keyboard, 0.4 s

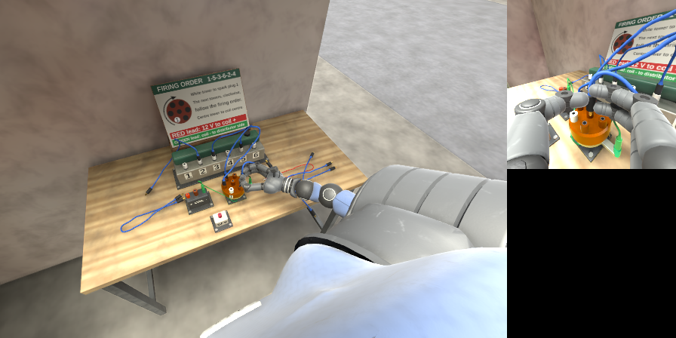R -49 729 585, -92 10 37, 38 9 92, 3, tips 0 -16 158, 15 5 161, -15 14 160. Base. Head -38 50. Camera 899, 0 77 64, 100 0 0

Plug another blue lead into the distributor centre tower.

> a44 f10 w13 i2 q2 l1 x3
